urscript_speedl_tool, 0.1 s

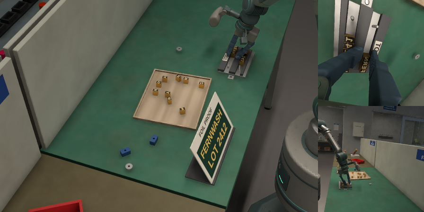R 257 1188 1497, -27 96 9, -89 -28 35, 21. Base. Camera 1225, -2 70 71, 100 3 0

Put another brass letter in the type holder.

speedl(in_tool([0.001, 0.011, -0.045, 0.00, 0.00, 0.00]), a=5)
rq_move(161)
set_base([0.000, 0.000, 0.00])
